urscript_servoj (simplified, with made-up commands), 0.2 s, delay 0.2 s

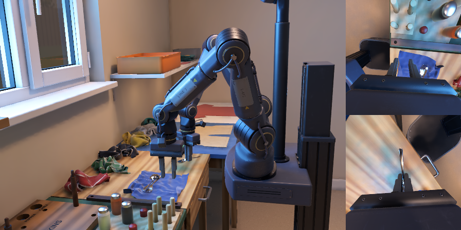R joints -29 39 -7 121 -29 31 -6, 355 -74 808, 0 0 -100, -82 57 0, 5. L joints 35 13 28 123 -35 48 -74, 348 290 882, 0 0 -100, 100 0 0, 28. Torso joints 467. Base. Camera 41 1355 1353, 25 -94 -23, -97 -25 -4
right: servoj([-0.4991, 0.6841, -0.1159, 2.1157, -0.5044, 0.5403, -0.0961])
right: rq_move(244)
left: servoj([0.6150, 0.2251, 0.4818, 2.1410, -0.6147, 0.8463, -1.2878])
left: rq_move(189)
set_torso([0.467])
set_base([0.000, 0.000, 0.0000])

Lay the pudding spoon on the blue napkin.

right: servoj([-0.5188, 0.7267, -0.0591, 2.0173, -0.4874, 0.6185, -0.1399])
right: rq_move(248)
set_base([0.000, 0.000, -0.0002])
